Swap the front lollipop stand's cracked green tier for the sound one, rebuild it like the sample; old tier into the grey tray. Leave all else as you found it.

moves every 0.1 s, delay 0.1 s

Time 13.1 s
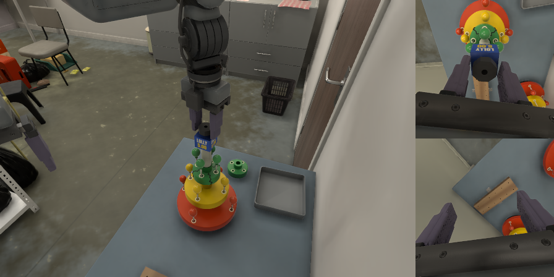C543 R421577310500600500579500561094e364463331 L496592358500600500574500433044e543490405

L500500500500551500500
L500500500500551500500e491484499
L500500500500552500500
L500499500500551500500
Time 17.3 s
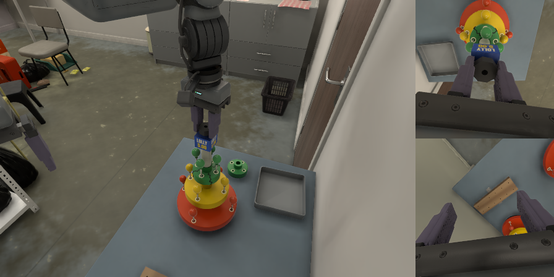C543 R421577310500600500579500561094e364463331 L496593358500600500411500546033e541486404

L500499500500449500500
L500499500500449500500
L500499499500449500500
L500499500500449500500e502509500
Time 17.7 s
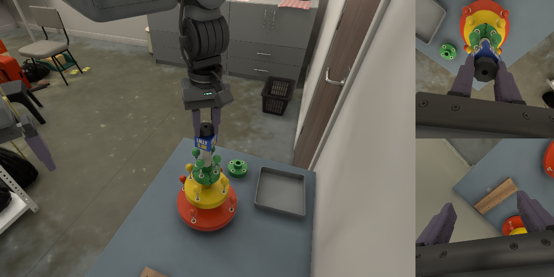C543 R421577310500600500579500561094e364463331 L496593358500600500408500461033e544494405

L500499500500448500500e498499499
L500499500500448500500
L500499500500449500500e498499499
L500499500501449500500e498497499
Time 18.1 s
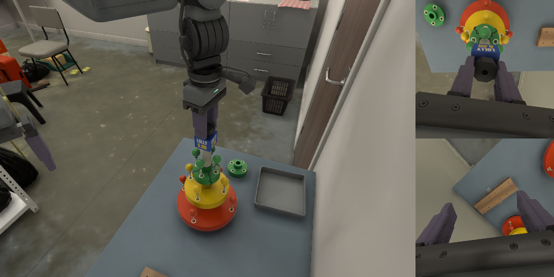C543 R421577310500600500579500561094e364463331 L496593358500600500454500411033e545495405

L500499500500449500500e498499499
L500499500500448500500e499498500
L500499500500448500500
L500499500500449500500e500500500
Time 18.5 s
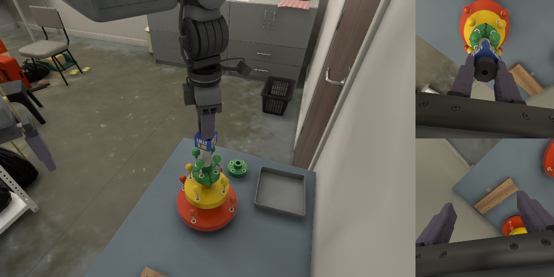C543 R421577310500600500579500561094e364463331 L496593358500600500539500408033e545495405

L500499500500449500500e500498500
L500499500500448500500e499496500
L500499500500448500500e500500500
L500499500500449500500
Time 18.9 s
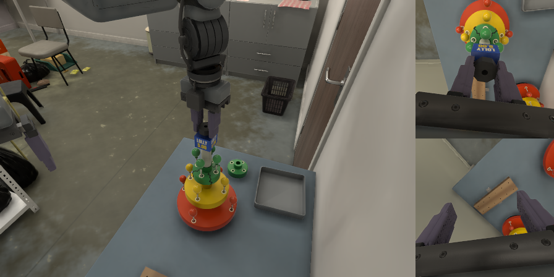C543 R421577310500600500579500561094e364463331 L496592358500600500593500463033e544494405

L500499500500449500500e504511501
L500499500500460500500
L500499500500481500500
hold
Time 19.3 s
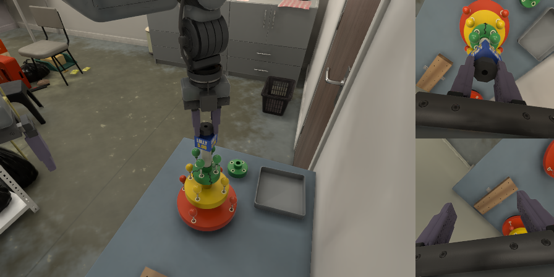C543 R421577310500600500579500561094e364463331 L496592358500600500597500523033e546498405

hold
L500499500500500500511
hold
hold
L500499500
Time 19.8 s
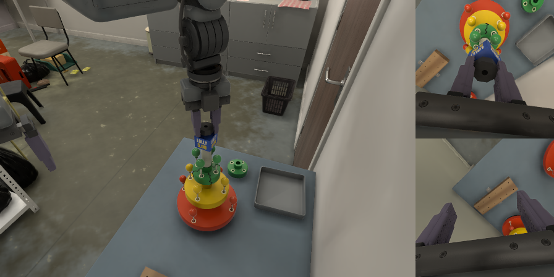C543 R421577310500600500579500561094e364463331 L496592358500600500596500527038e546498405

L500500500500503500500
L500500500500522500500
L500500500500542500500e496488499
L500500500500550500500
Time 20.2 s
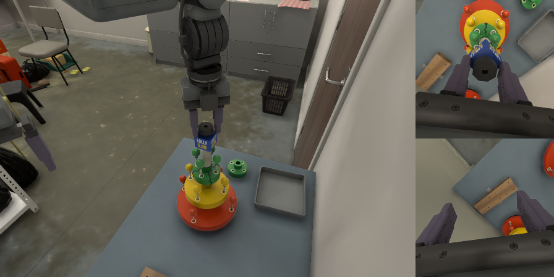C543 R421577310500600500579500561094e364463331 L496592358500600500600500504044e545496405

L500500500500551500500
L500500500500551500500e494485499
L500500500500551500500
L500500500500551500500
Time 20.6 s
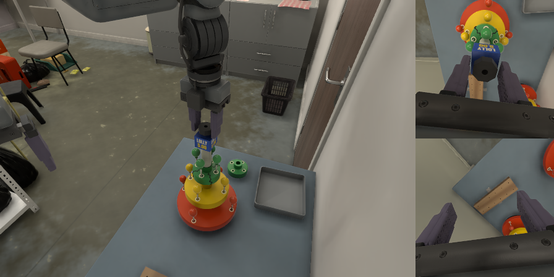C543 R421577310500600500579500561094e364463331 L496592358500600500580500440044e543491405

L500500500500551500500e493485499
L500500500500552500500
L500500500500552500500
L500500500500551500500e490485499
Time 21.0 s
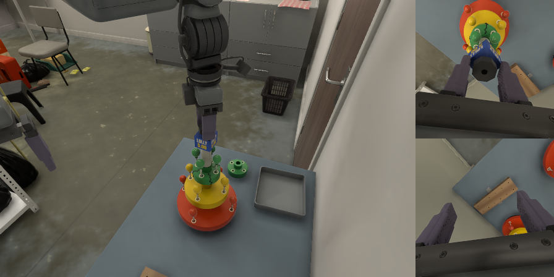C543 R421577310500600500579500561094e364463331 L496592358500600500515500401044e540485404

L500500500500551500500
L501499500500551500500
L500500500500551500500
L500500500500551500500e487485499
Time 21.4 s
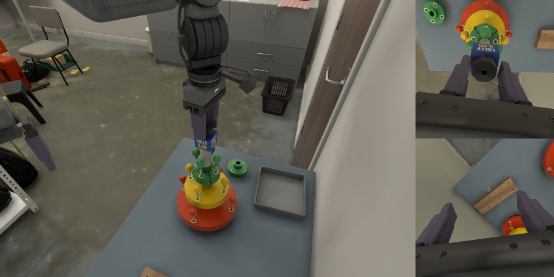C543 R421577310500600500579500561094e364463331 L496592358500600500433500426044e535478404

L500500500500551500500
L500500500500551500500
L500500500500552500500e495494500
L500500500500551500500
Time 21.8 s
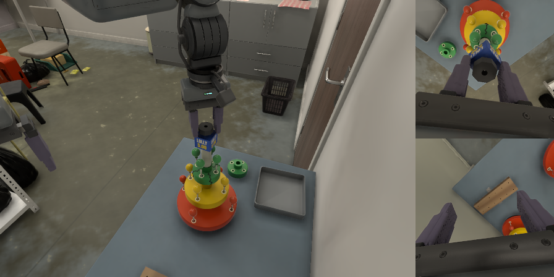C543 R421577310500600500579500561094e364463331 L496592358500600500400500495044e530473403

L500500500500551500500e499499500
L500500500500552500500e503502501
L500500500500551500500e501500500
L500500500500551500500e501500500
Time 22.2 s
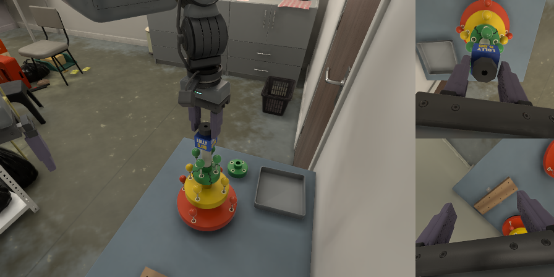C543 R421577310500600500579500561094e364463331 L496592358500600500420500560044e530472403

L500500500500551500500e500500500
L500500500500551500500e501501500
L500500500500551500500e501501500
L500500500500552500500e499499500
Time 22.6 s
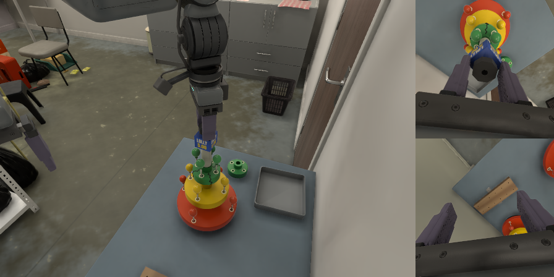C543 R421577310500600500579500561094e364463331 L496592358500600500495500600044e530472403

L500500500501548500500
L500500500501529500500
L500500499500510500500
hold
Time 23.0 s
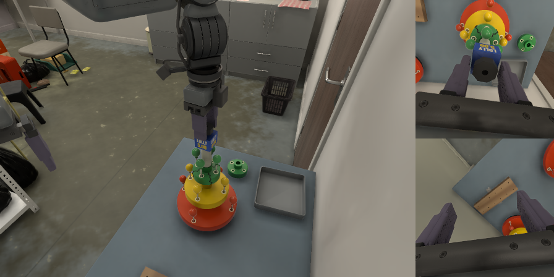C543 R421577310500600500579500561094e364463331 L496592358500600500548500588044e528471403

hold
L500500500500500500482
hold
hold
hold
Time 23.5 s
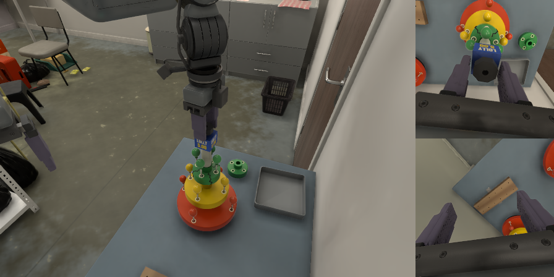C543 R421577310500600500579500561094e364463331 L496592358500600500549500587038e528471403

hold
hold
L500500500500496500500
L500500500500478500500
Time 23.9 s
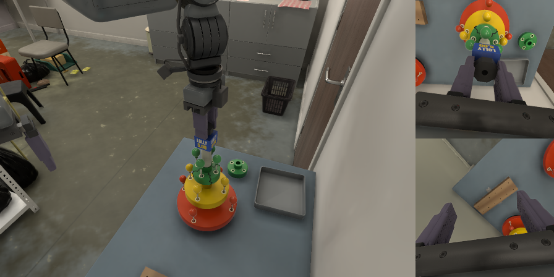C543 R421577310500600500579500561094e364463331 L496592358500600500548500587033e528471403

L500500500500459500500
L500500500500450500500
L500500500500448500500
L500500500499449500500
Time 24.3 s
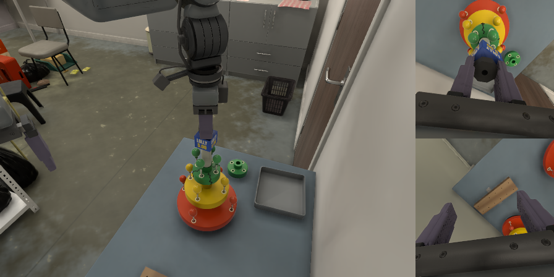C543 R421577310500600500579500561094e364463331 L496592358500600500489500599033e532475403

L500500500499449500500e510512501
L500500499500449500500
L500500499500449500500
L500499500500449500500
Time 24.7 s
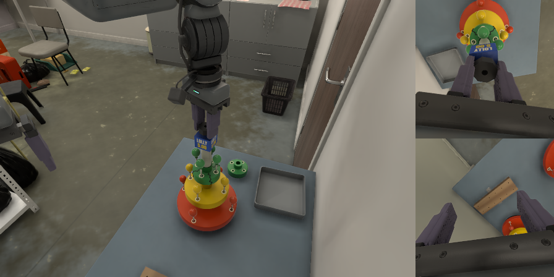C543 R421577310500600500579500561094e364463331 L496592358500600500422500563033e538481404

L500499500500448500500
L500499500500448499500
L500499499500449500500e505510501
L500499499500449500500
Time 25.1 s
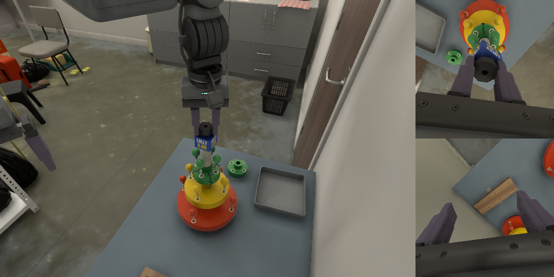C543 R421577310500600500579500561094e364463331 L496592358500600500401500489033e542488405

L500499500500448499500
L500499500500449500500
L500499500500449500500e504509501
L500499500500448500500e500500500
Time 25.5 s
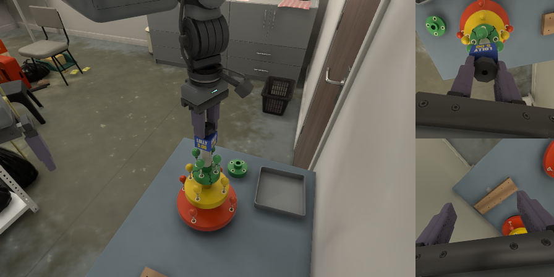C543 R421577310500600500579500561094e364463331 L496592358500600500437500422033e544494405

L500499500500449500500
L500499500500449500500e498498499
L500499500500448500500e499497500
L500499500500448500500e499497500
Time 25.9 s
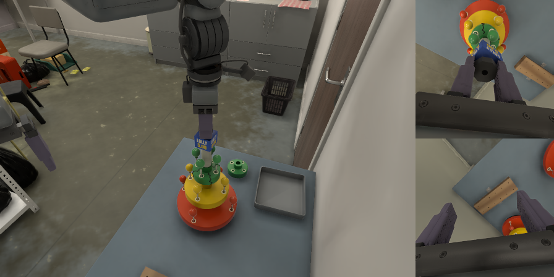C543 R421577310500600500579500561094e364463331 L496592358500600500511500401033e545494405

L500499500500449500500e500499500
L500499500500449500500e500500500
L500499500500448500500e500499500
L500499500500448500500
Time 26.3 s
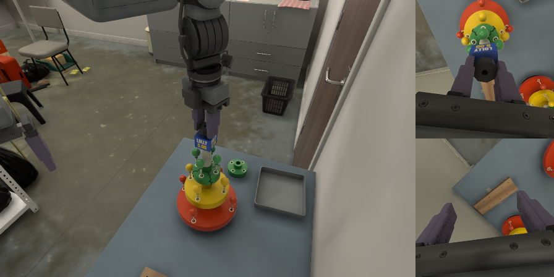C543 R421577310500600500579500561094e364463331 L496592358500600500578500437033e544494405

L500499500500449500500e501498501
L500499500500449500500e499497500
L500498500500452500500
L500498500500470500500
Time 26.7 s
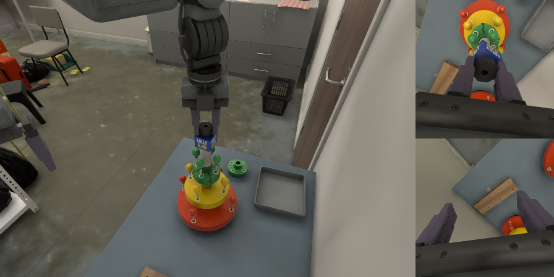C543 R421577310500600500579500561094e364463331 L496592358500600500600500510033e544494405

L500499500500490500500
hold
hold
L500499500500500500511
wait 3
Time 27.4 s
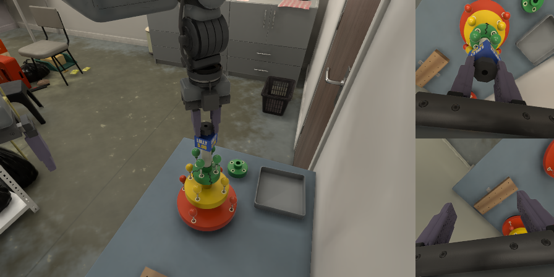C543 R421577310500600500579500561094e364463331 L496592358500600500596500527033e545496405

hold
hold
L500500500500512500500
L500500500500532500500e496489499
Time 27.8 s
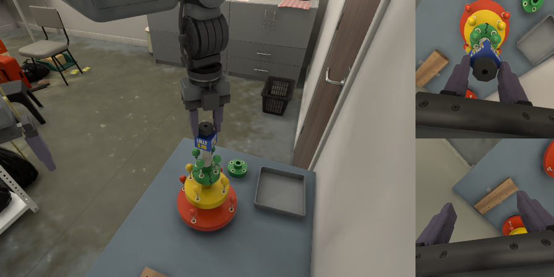C543 R421577310500600500579500561094e364463331 L496592358500600500596500527044e545496405

L500500500500546500500
L500500500500551500500
L500500500500552500500e494486499
L500500500500551500500
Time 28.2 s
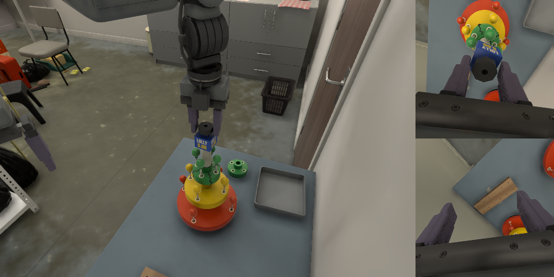C543 R421577310500600500579500561094e364463331 L496592358500600500590500457044e543490405

L500500500500551500500
L500500500500551500500e492485499
L500500500500552500500
L500500500500552500500
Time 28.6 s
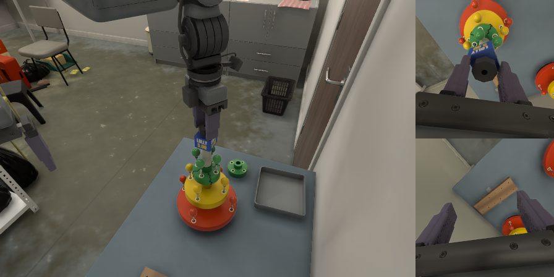C543 R421577310500600500579500561094e364463331 L496592358500600500543500410044e541485404

L500500500500551500500e490485499
L500499500500551500500
L500500500500551500500
L500500500500551500500e488486499
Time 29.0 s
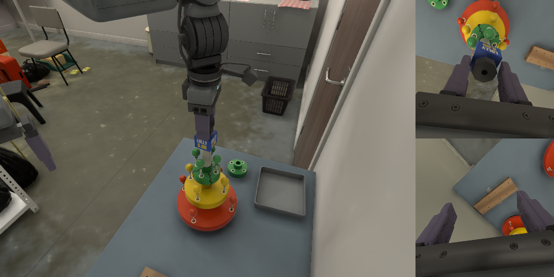C543 R421577310500600500579500561094e364463331 L496592358500600500457500410044e535478404

L500500500500551500500
L500500500500551500500
L500500500500552500500e492492500
L500500500500552500500e495495500
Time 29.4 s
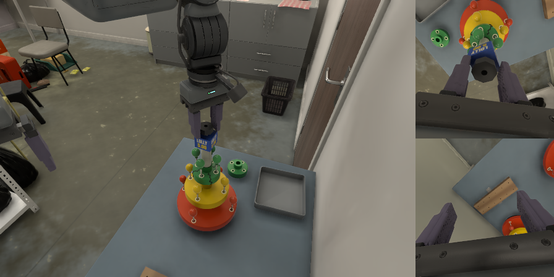C543 R421577310500600500579500561094e364463331 L496592358500600500406500466044e530472404

L500500500500551500500e500500500
L500500500500551500500e501501500
L500500500500551500500e500500500
L500500500500551500500e501501500
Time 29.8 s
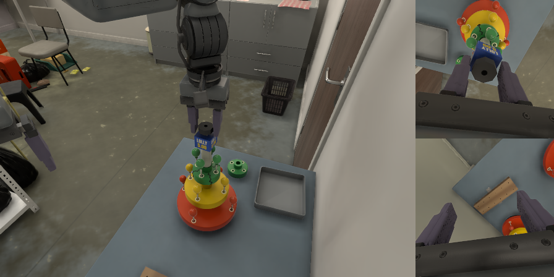C543 R421577310500600500579500561094e364463331 L496592358500600500406500534044e530472403

L500500500500551500500e500499500
L500500500500551500500e500500500
L500500500500552500500e501501500
L500500500500552500500e500500500
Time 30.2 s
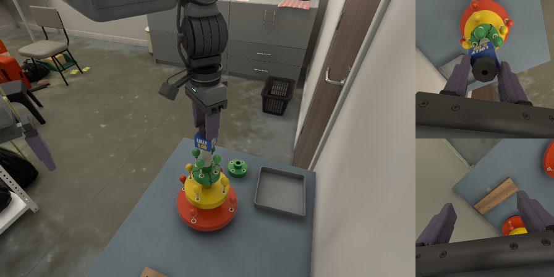C543 R421577310500600500579500561094e364463331 L496592358500600500457500590044e530472403

L500500500500551500500e498498500
L500500500500551500500e498498500
L500500500501540500500
L500500500501519500500
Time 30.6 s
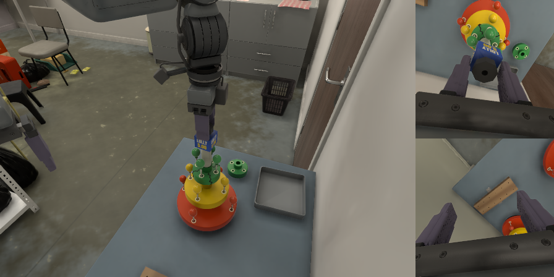C543 R421577310500600500579500561094e364463331 L496592358500600500534500594044e530472403

hold
hold
L500500500500500500482
hold
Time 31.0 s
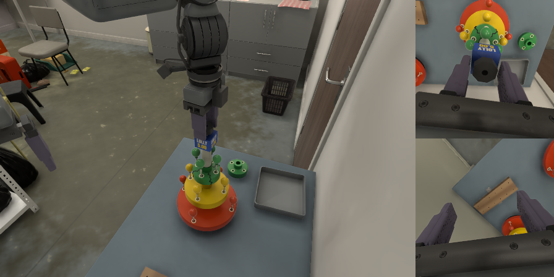C543 R421577310500600500579500561094e364463331 L496592358500600500549500587044e528471403

hold
hold
hold
hold
L500500500499496500500
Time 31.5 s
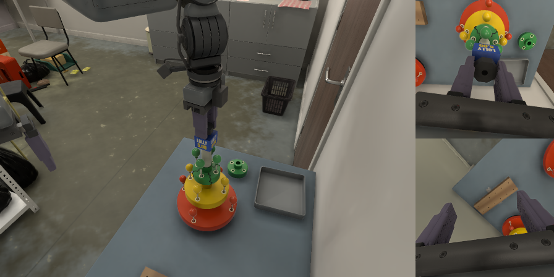C543 R421577310500600500579500561094e364463331 L496592358500600500549499587033e528471403

L500500500499478500500
L500500499500459500500
L500500499500450500500
L500500500499448500500
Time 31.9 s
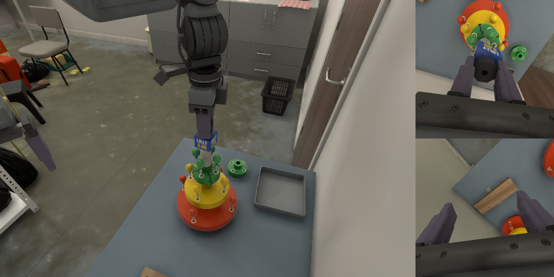C543 R421577310500600500579500561094e364463331 L496592358500600500509500600033e531473403

L500500500499449500500
L500500500500449500500
L500500500500449500500
L500500500500448500500e508512501
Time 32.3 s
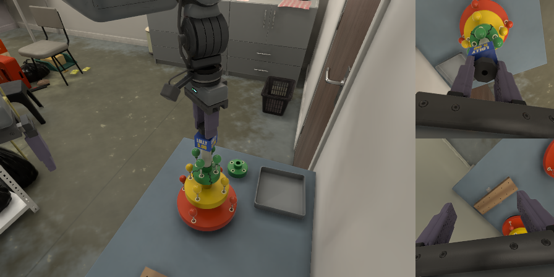C543 R421577310500600500579500561094e364463331 L496592358500600500436500577033e537480404

L500500500500448500500
L500499500500449500500
L500499500500449500500
L500499500500449499500
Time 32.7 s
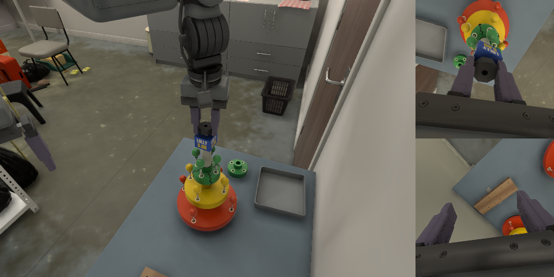C543 R421577310500600500579500561094e364463331 L496592358500600500400500499033e542488405

L500499500500449500500
L500499500500448500500e505512501
L500499500500448500500
L500499500500449500500e501503500
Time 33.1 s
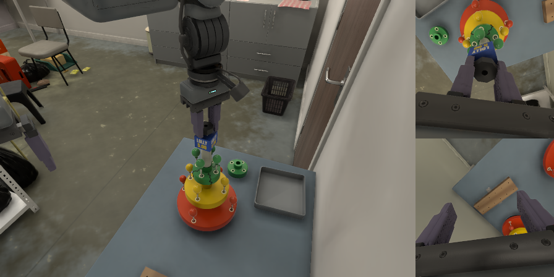C543 R421577310500600500579500561094e364463331 L496592358500600500424500436033e544493405

L500499500501449500500e498498499
L500499500500449500500e500501500
L500499500500448500500e498499499
L500499500500448500500e498498499
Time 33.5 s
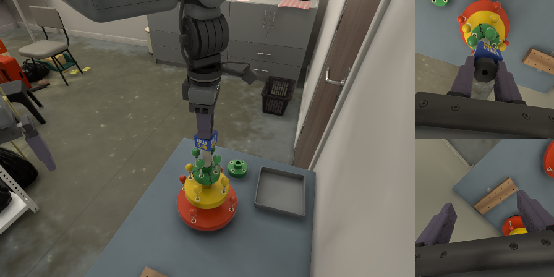C543 R421577310500600500579500561094e364463331 L496592358500600500491500400033e545494405

L500499500500449500500e499497500
L500499500500449500500
L500499500500449500500e499497500
L500499500500448500500
